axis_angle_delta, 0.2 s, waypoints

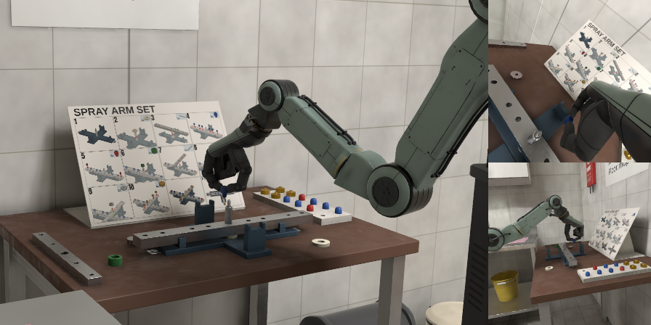R 560 385 96, 0 0 -100, 75 66 0, 3, tips 22 40 128, 24 71 130, 8 53 77, -14 51 68. Base. Camera -1057 664 487, 96 -19 -19, -19 -98 3

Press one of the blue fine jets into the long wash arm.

position: -2.9 4.2 0.3; rotation: 0.09 -0.07 -0.99 4.0; gripper: 0.0; thumb: 0.1 0.9 -0.4; index: 0.1 -0.9 -0.4; middle: 0.0 0.0 0.0; ring: 0.0 0.0 0.0
